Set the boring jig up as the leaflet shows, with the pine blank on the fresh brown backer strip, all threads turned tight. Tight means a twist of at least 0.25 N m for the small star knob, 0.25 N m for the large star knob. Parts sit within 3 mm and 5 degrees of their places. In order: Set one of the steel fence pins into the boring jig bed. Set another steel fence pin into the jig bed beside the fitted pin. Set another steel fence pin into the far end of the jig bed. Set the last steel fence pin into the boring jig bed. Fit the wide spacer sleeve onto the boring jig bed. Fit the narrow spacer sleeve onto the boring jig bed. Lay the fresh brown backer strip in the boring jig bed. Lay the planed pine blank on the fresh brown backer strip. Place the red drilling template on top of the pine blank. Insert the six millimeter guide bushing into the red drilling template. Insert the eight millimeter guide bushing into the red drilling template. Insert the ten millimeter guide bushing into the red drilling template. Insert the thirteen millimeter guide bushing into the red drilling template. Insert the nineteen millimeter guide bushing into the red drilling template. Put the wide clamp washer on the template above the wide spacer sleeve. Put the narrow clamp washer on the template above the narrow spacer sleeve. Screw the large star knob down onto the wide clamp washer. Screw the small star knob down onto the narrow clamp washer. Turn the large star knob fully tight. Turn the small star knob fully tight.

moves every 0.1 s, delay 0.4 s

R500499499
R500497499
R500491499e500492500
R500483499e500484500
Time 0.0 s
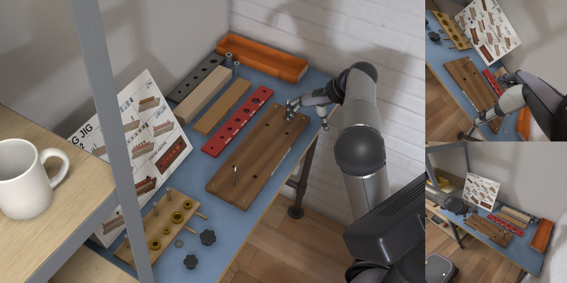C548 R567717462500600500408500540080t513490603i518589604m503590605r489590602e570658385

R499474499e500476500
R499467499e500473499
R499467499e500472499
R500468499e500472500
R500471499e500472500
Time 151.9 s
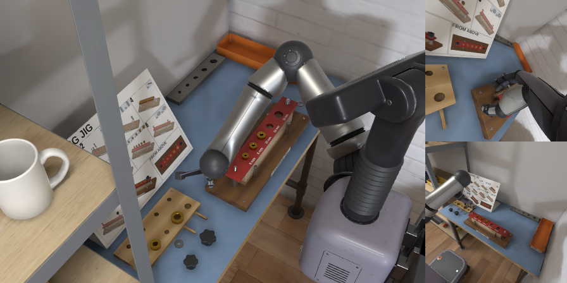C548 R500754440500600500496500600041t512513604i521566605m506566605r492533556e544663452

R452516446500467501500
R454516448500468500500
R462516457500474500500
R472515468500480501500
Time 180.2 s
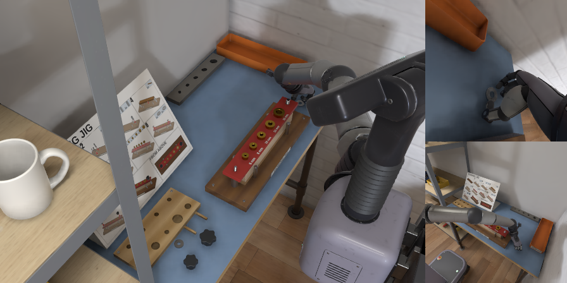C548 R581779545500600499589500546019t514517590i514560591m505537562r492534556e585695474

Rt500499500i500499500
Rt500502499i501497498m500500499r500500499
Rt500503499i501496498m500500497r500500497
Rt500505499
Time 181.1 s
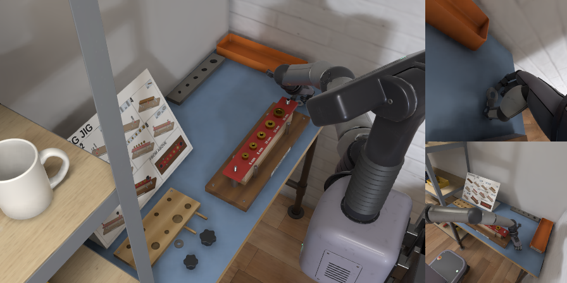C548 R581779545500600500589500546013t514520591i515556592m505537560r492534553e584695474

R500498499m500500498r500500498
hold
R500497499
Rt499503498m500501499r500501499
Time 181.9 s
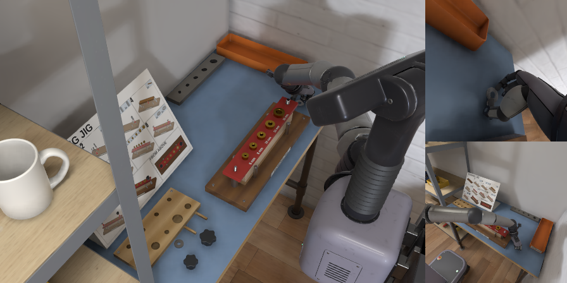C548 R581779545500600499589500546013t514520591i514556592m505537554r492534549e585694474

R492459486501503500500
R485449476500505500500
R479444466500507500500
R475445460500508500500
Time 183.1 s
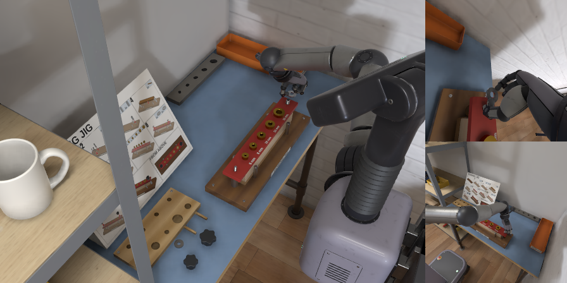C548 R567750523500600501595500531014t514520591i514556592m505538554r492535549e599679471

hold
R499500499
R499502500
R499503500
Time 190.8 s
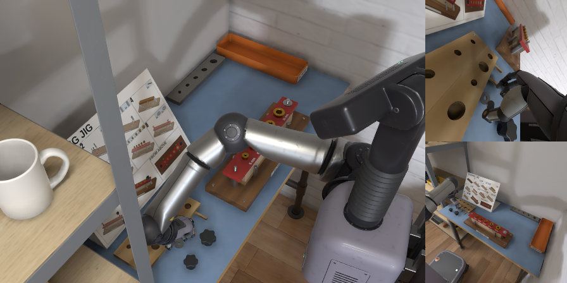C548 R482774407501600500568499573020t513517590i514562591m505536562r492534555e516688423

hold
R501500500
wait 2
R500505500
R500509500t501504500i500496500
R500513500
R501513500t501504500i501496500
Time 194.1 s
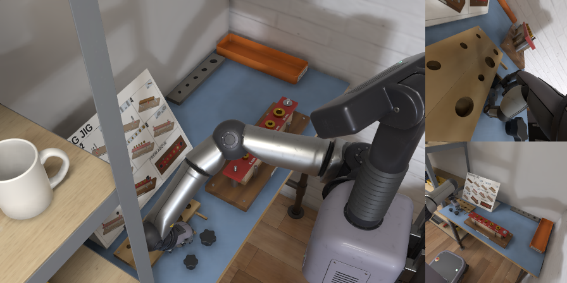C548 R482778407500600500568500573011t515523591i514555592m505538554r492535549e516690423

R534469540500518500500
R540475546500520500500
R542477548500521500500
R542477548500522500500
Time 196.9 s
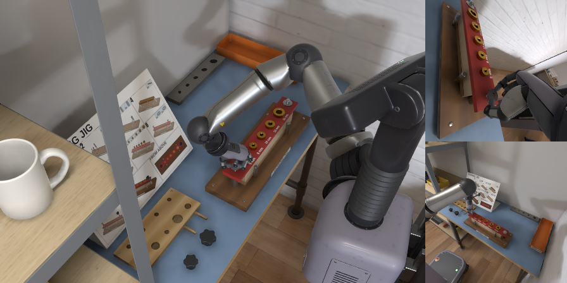C548 R521753452500600500599500513011t514522591i515554592m505538554r492536548e557669463

hold
hold
hold
R500499498
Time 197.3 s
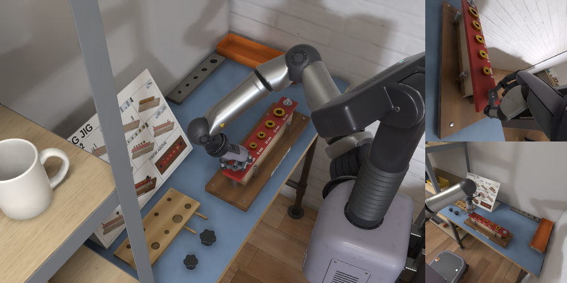C548 R521753452500600500599500513011t514522591i515554592m505538554r492536548e557670463

hold
hold
R500504498
R500507498
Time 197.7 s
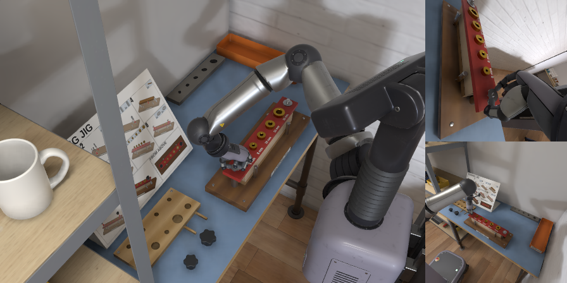C548 R521753452500600500599500513011t514522591i515554592m505538554r492536548e557670463

R500508498
hold
hold
hold
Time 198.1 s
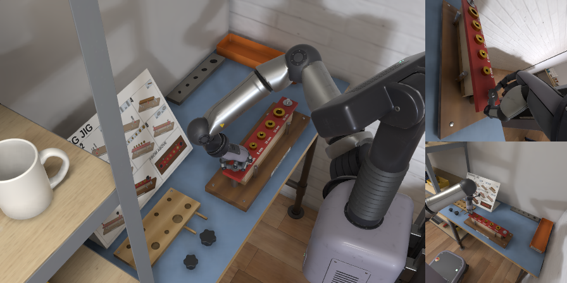C548 R521754452500600500599500513011t514522591i515554592m505538554r492536548e556670463

hold
Rt500502499i500498499
R499498499t499500500i500499500
Rt500498500i500502500
R500497499t500496501i500503500
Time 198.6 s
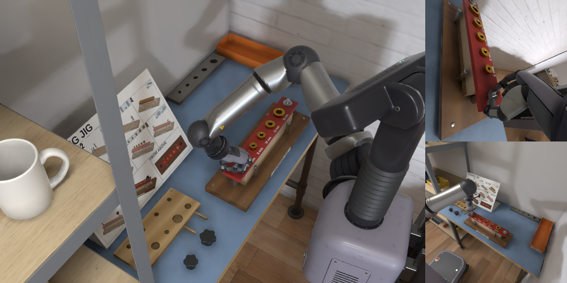C548 R521755452500600500599500513011t514522591i515554592m505538554r492536548e556671463

R500493499t500495500i500504500
R501489499t499494500i499508500m500499503r500499503
R500485499m500500505r500499504
R501485499t500498499m500499506r500499505
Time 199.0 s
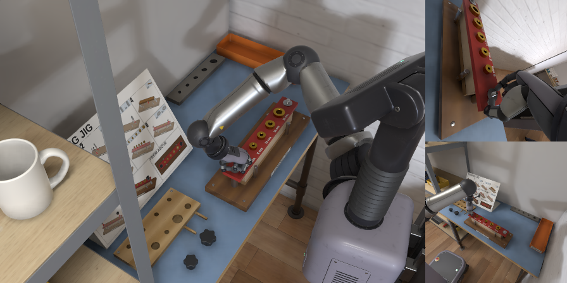C548 R521755452500600500599500513012t514521591i514555592m505538554r492536548e556671463

R500489499r500499504
Rm500500503r500499503
Rr500499502
hold
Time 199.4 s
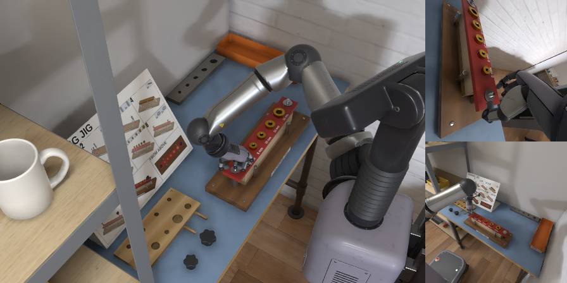C548 R521752452500600500599500513022t513515591i514563592m505537558r492535551e557669463

Rr500500501
hold
Rt500500501i500501501m500500501
Rt500496507i500506508m499500510
Rt500488512i502516512m499512529
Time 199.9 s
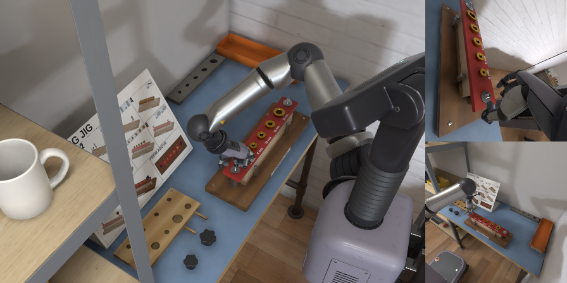C548 R521750452500600500599500513023t514515590i514564592m505537562r492534555e558668463

Rt500479512i503521510m499531539
Rt501479506i506516504m501548531
Rt499487500i503506500m501541513
Ri503502500
Rm500510499
Rm500504500
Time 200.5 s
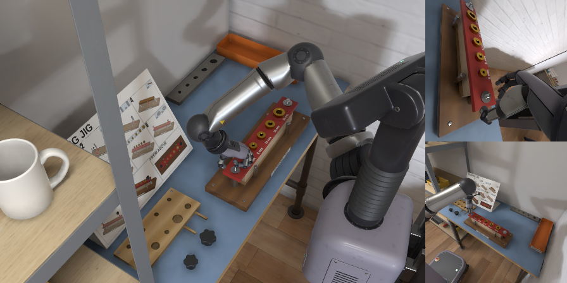C548 R521750452500600500599500513059t514498605i516585605m504555599r492534555e558668463

hold
R499499496t500510501i500493501m500494500
R496499487500499500500t500516501i500485501m500488500
R491500475500498500500m500488500
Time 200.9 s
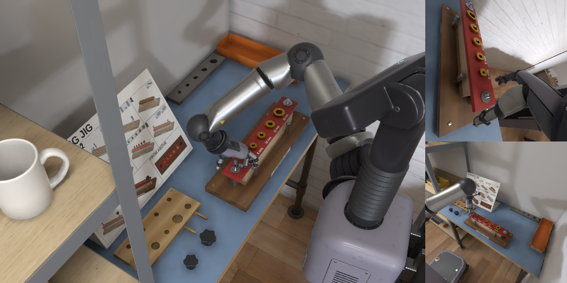C548 R521750452500600500599500513080t513490603i519588605m505589605r492534555e558668463

R484503462500497500500t500506500i500496500m500490500e475502488
R479506452500496500500t500502500i500497500m500495500
R477512445500495500500m500497500
R476517443500495500500
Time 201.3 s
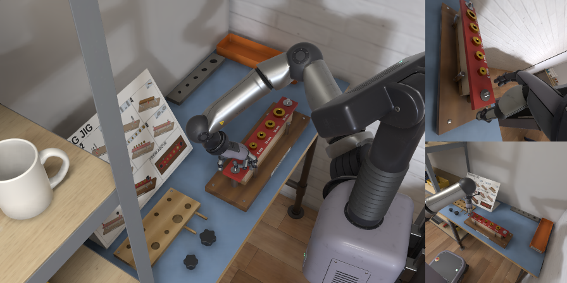C548 R519750449500600500599500514061t513504604i519576605m505579605r492534555e556668462

R477521442500495500500
R477522443499495501500
R478523444499495501500
R479522448499495501500
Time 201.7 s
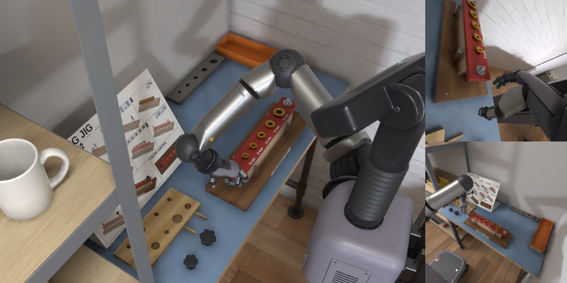C548 R512753434501600501598499519055t513505604i519573605m505574605r492534555e543670455

R483521458500496500500
R488518470
R494512483
hold
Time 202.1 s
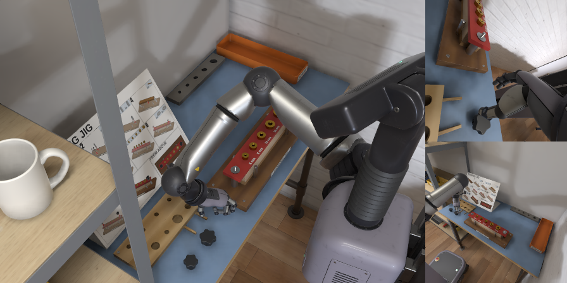C548 R505761416500600500597500524055t513505604i519573605m505574605r492534555e529675444

hold
hold
R501501499t500501500m500499500
R501504500500499500500t500503500i500499500m500498500
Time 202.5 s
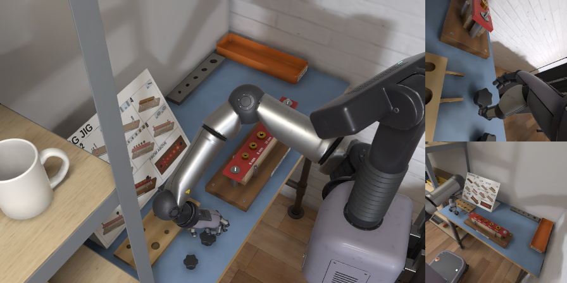C548 R501766409500600500597499526055t513505604i519573605m505574605r492534555e524679438

R501509501t500508500i500497500m500496500r500500498
R501514501t500505500i500496500m500495500r499500500
R500516500t500505500i500496500m500495500r500500501
R501512499t499504500i501495500m500495500r500500501
R500507499i501495500m500495500
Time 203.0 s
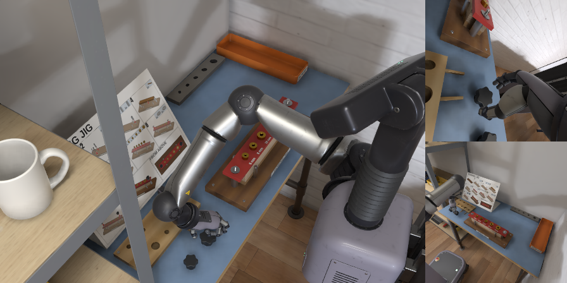C548 R501766409500600500596500526052t513507604i519572605m505572605r492534555e524680438

Rt500504500i500495500m500495500
Rt500499500i500495500m501500500
Rt500502500i500499500m500499500
Rt501507499i500498499m500497499r500500499
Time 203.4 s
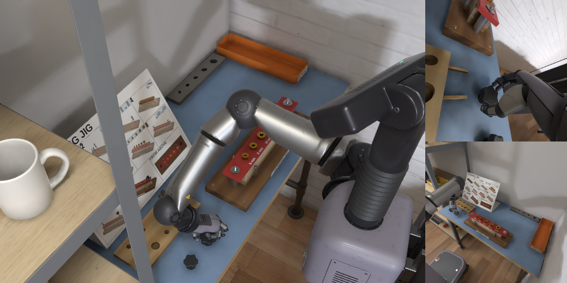C548 R501771409500600500596500527040t513513604i520567605m505566605r492534556e523683437

Rt501513498i499496499m500494498r500500497
hold
Rt501512498i499494499r500500498
R501499499m500494499r500500498
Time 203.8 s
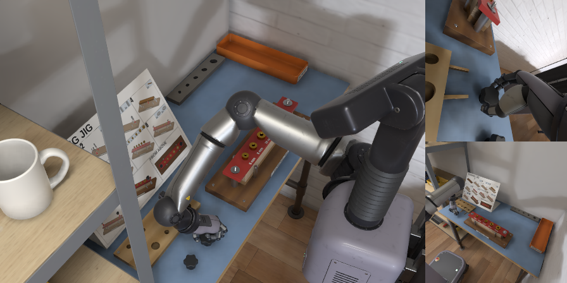C548 R501771409500600500596500527039t512513605i520564606m505565606r492534555e523683437

Rr500500498e503507507
Rr500500498e506517514
Re508526518
Rr500500498e508528517
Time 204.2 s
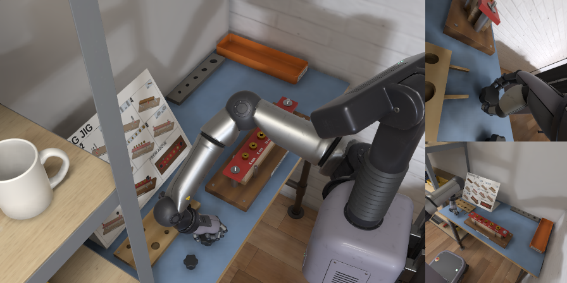C548 R501771409500600500596500527037t513515604i520564605m505564605r492534552e523683437

hold
hold
Rt500512498r500501498
hold
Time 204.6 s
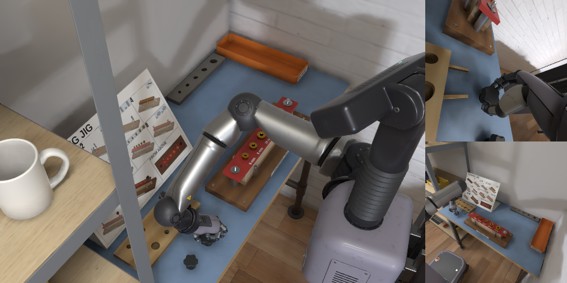C548 R502771409500600500596500527037t513515604i520564605m505564605r492534550e525689442

hold
R501487501
R502475504500499501500r500501499
R507466514500493501500e514480516
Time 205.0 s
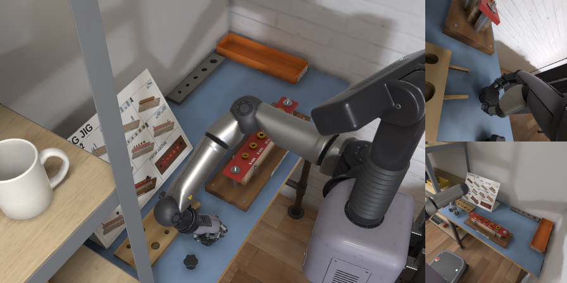C548 R501771409500600500596500527037t512515604i520564605m505564605r492535548e526692443

R512464526500487500500
R518465537500481500500
R521466545500478500500
R523467550500476500500e539466527
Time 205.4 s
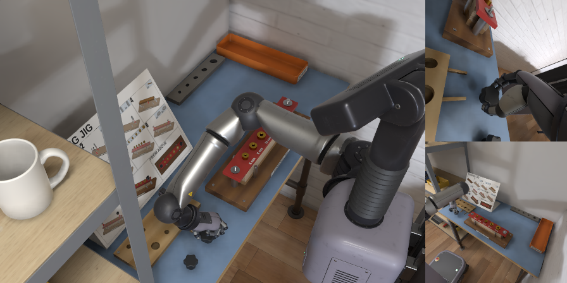C548 R502766410500600500596500528037t512515604i520564605m505564605r492535547e527688445

R525467552500476499500e545464526
R526467553501476499500e549462522
R527468554501476499500e555468522
R528473555501476500500e560472520
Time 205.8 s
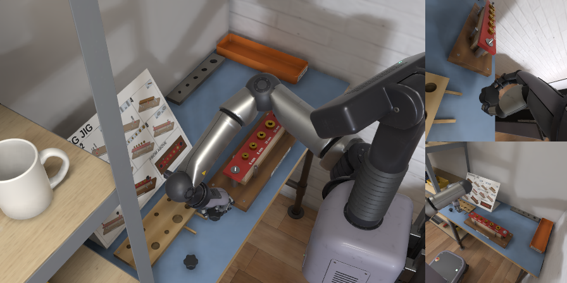C548 R508755424499600499587501549037t512515604i520564605m505564605r492536547e538680454

R529478556501476500500e566483521
R531486556500476500500
R532492557501475499500
R532496558501475499500
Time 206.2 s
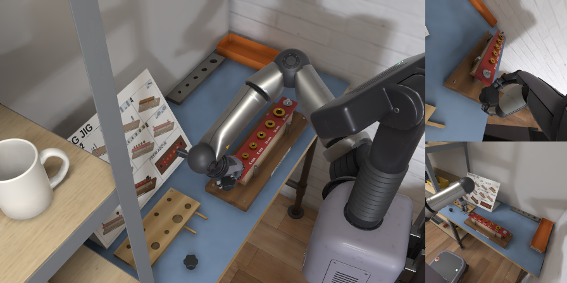C548 R517745442500600500571501571037t512515604i520564605m505564605r492536547e555668461

R532498558501476500500e588554516
R531499555501477500500e587581508
R529501551501478500500e579603496
R529502551501479500500e567604481
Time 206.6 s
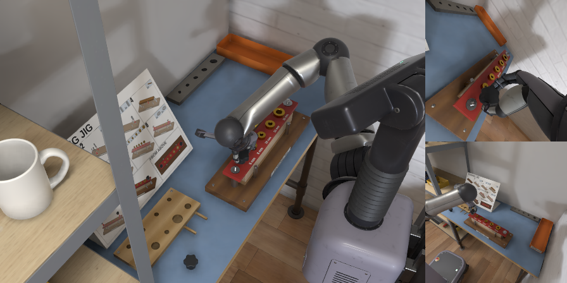C548 R527741460500600499549501587037t512515604i520564605m505564605r492536547e579670468

R532501555501479499500e558590469
R537500560501480499500
R541499563502479499500
R542499563502479499500
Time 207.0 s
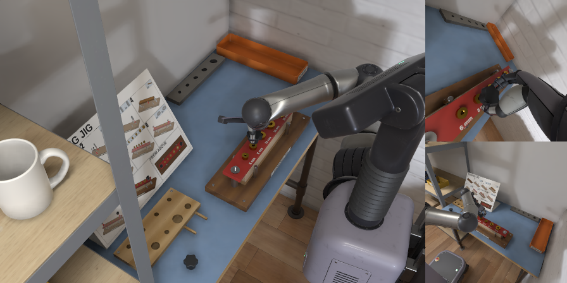C548 R536741477499600499524502597037t512515604i520564605m505564605r492536547e605698469

R541499563502479499500
R540499561502479499500
R538499559502480500500e512510486
R533502551502482500500
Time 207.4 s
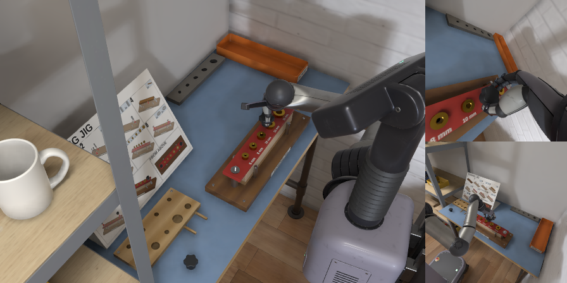C548 R548741496499600498500502600037t512515604i520564605m505564605r492536547e620718457

R525505539501486500500
R516506525501491500500
hold
hold
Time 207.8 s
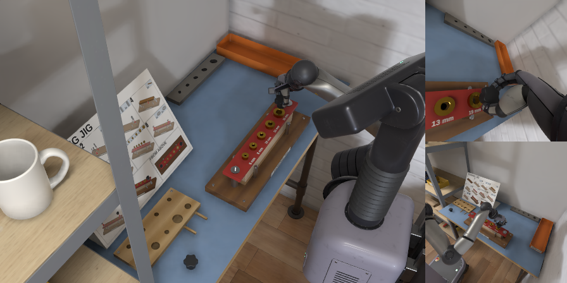C548 R561741515500600499478501598037t512515604i520564605m505564605r492536547e625721451

R500500500
hold
hold
hold
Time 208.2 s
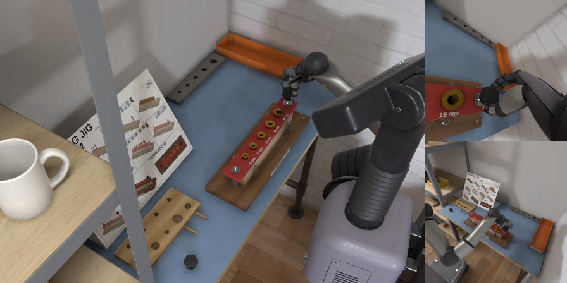C548 R565743522499600500470500595037t512515604i520564605m505564605r492536547e625722451

hold
hold
R498499499
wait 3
Ri500495499m499493498r500501500
R500500499
R501501499
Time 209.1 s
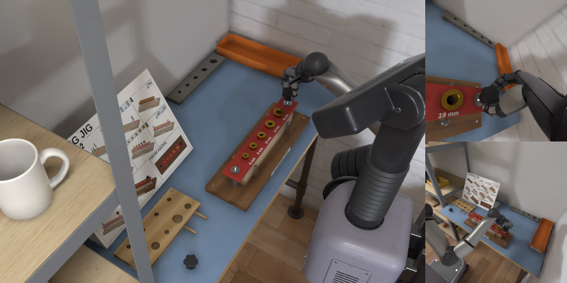C548 R565743522500600500470500596037t512515604i520564605m505564605r492536547e625722451

hold
R500502499
R500503499
R499505499
R500505499
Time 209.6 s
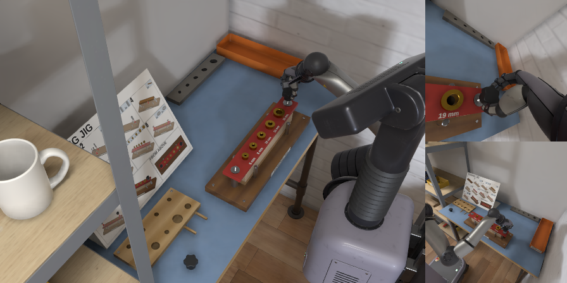C548 R565743522500600500470500596037t512515604i520564605m505564605r492537546e625722451

R499505499
R500504499
hold
hold
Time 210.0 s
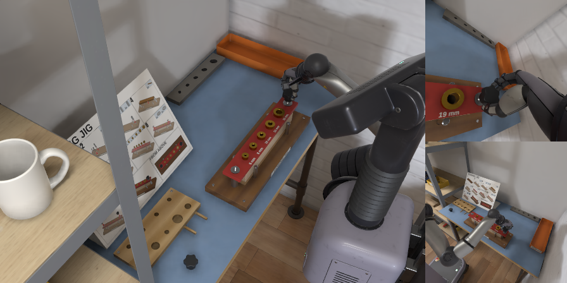C548 R565745522500600500470500595037t512515604i520564605m505564605r492537546e626722450

hold
R499500499500522500500
R499500499499545500500e485492516
R499500499499564500500
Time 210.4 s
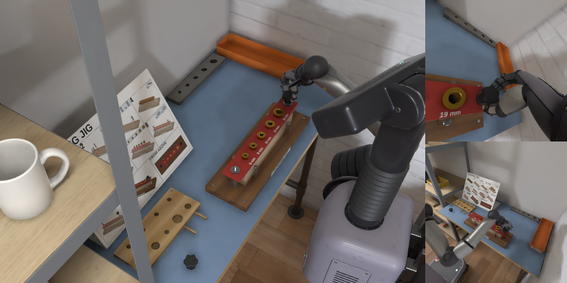C548 R565746522500600500470500595037t512515604i520564605m505564605r492537546e626722450

R499500499500571500500
R499500499500574499500
R499500499500574499500
R499500499500573498500
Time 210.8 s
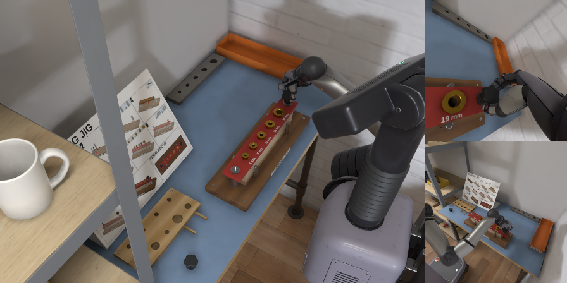C548 R565746522499600499497501600037t512515604i520564605m505564605r492537546e623720454

R501499499500572498500
R503498499500574498500t503509499i500493500e442414521
R503497500501575499500
R500498499501576499500
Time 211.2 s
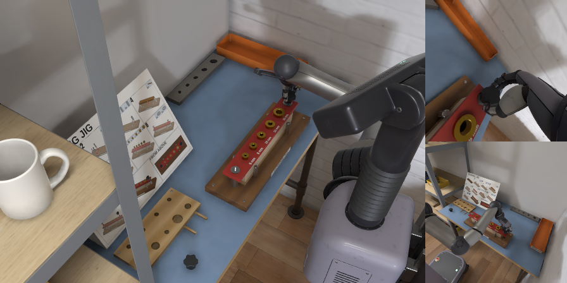C548 R565746522498600499569502572036t511516604i520565605m505565605r492537546e610707465

R498498499501572500500t502513498i499498500m500496499
R497497499501553500500
R497496499501531500500
R498495499
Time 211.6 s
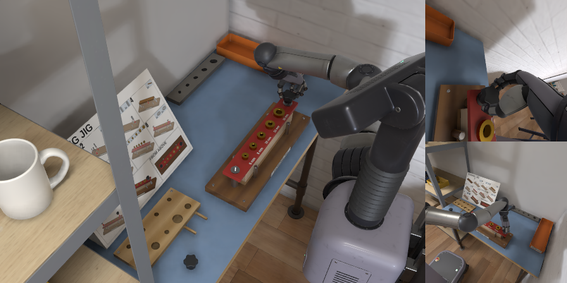C548 R565746522500600499600500499037t512513604i521562605m505563605r492537546e592684471

R499496498500504501500t504512498i500495499m500493498
hold
hold
R500496499
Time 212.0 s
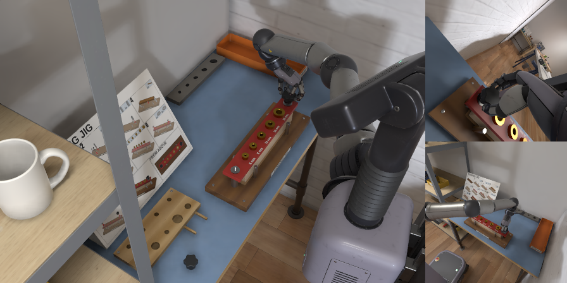C548 R565746522501600500584500446037t511515604i520564606m505565605r492537546e581684472

hold
hold
hold
Re494494499
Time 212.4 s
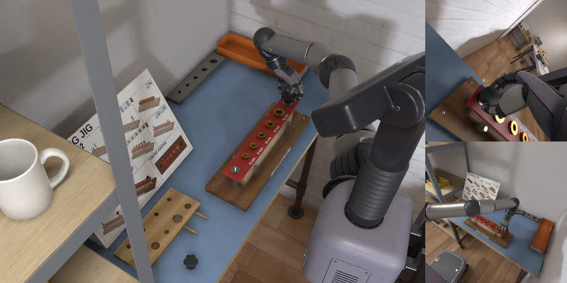C548 R565746522500600500583500445037t512515604i521564605m505565605r492537546e581684472

Re490490498
Re487487497
Re487487496
Re484487496
Re483487495
Re481488495
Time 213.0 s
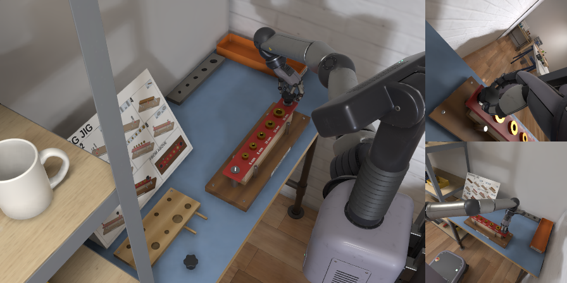C548 R565746522500600500583500445037t512515604i521564605m505565605r492537546e579682471

R500497499t502509499m500494499e481490495
R501499498t501504500i500498500m500497500e487493496
R504502497t500499500i500501500m500501500e493496498
R513503500500496500500t500498500i500502500m500502500e504497500
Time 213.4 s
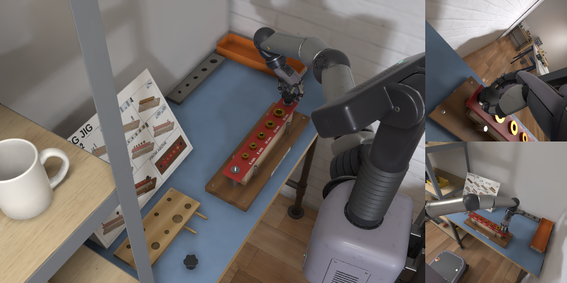C548 R565746522500600500583500445037t512515604i521564605m505565605r492537546e574678470

R523502505500492500500t500497500i500503500m500503500
R532501504500488499500t501498500i500505500m500504500
R536500499500486499500t502497500i500507500m500506500r500499503
R532501488500485499500t502500500r500497505
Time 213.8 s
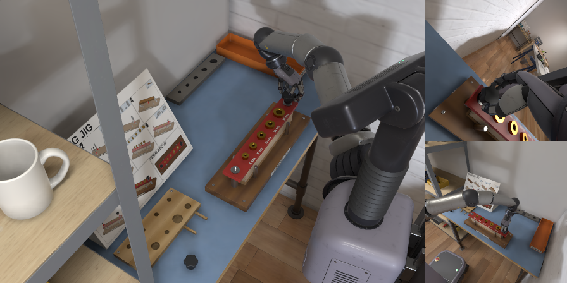C548 R565746522500600500583500445040t512513604i521565605m505565606r492537546e571675469

R525500479500484500500t500503500i499503500r500498506
R512500474500484500500t497505501r500499505
R498500473499484500500t493506501r500500504
R484500479499484500500t491503500
